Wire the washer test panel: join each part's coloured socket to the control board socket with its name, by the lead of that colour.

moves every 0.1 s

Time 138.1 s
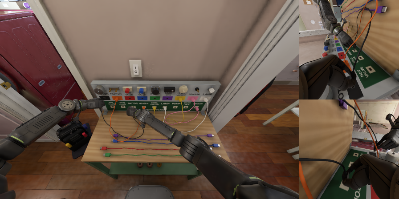C545 R470647365500559580400498502006t512526604i513552605m506538552r492535547l482535543e549607282 L421623362500559581400501500006t513474604i513448605m506462553r491465547l482465543e385581256 E500545

R501500509 L502498519
R501500508 L502499514
R502499506 L502499508
R501498504 L501498505
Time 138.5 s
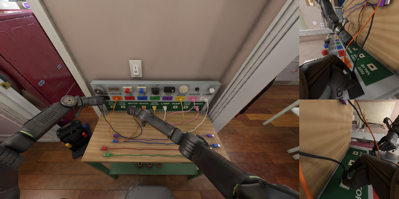C545 R470647367498559581400496501006t513526604i513551605m506538552r492535547l482535543e548605283 L421623367503560580400502502006t513474604i513448605m506462553r491465547l482465543e388583261 E500545

R501498505 L501499504
R501499506 L501499505
R502500506
hold
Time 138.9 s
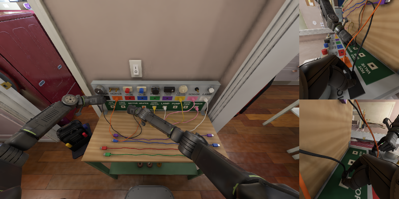C545 R470647369498559581400496501006t515525605i513551605m506538552r492535547l482535543e547604285 L421622369503560580400502502006t513474604i513448605m506462553r491465547l482465543e389584264 E500545

Rt498515495r500501499 L501500502
R501500504
hold
hold
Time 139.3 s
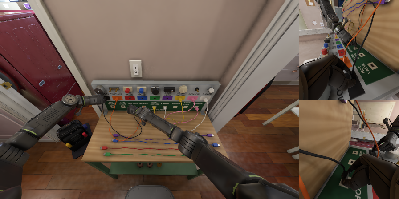C545 R470647369498559581400496501007t514524605i513550605m506538552r492536547l482535542e547604286 L421623369503560580400502502006t513474604i513448605m506462553r491465547l482465543e389584265 E500545

Ri502489497
R501500501
R501500497
R501500493
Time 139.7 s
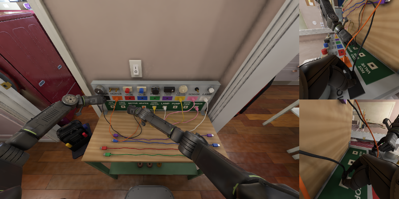C545 R470647368498559581400496501006t512525604i514551605m506538552r492536547l482535542e547604285 L421623369503560580400502502006t513474604i513448605m506462553r491465547l482465543e390584264 E500545

R501500490
R501500490 Lt500489497i502513495r500499500
Ri502486495
hold
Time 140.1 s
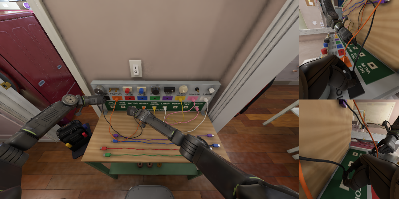C545 R470647365499559581400496501006t510526604i514551606m506538552r492536547l482535542e549606282 L421623369502560580400502502006t513474604i513449605m506462553r491464547l482465543e389584264 E500545

hold
hold
Rt503514496
hold
hold
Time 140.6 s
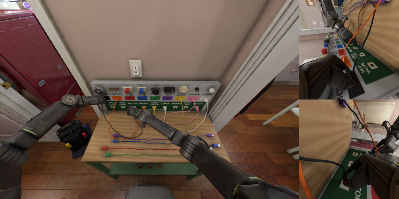C545 R470647365499559581400496501006t511526604i514551606m506538552r492536547l482535542e549606282 L421623369502560580400502502006t513475604i513449605m506462553r491464547l482465543e389584263 E500545

R501499501500503502500
R501499503501506504500
R501499504501506504500e490502496
R501500505501504502500e494497502
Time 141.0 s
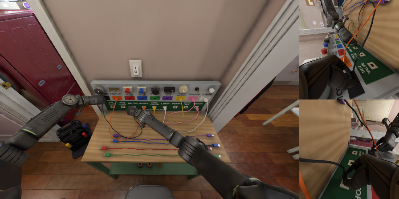C545 R470647366500559581400493506006t511526604i514551606m506538552r492536547l482535542e547608280 L421623369502560580400502502006t513475604i513449605m506462553r491464547l482465543e389584263 E500545

R501499505e497493507
R501499506t504514496e498492509
R501499505e498492508
R501499505e498492508
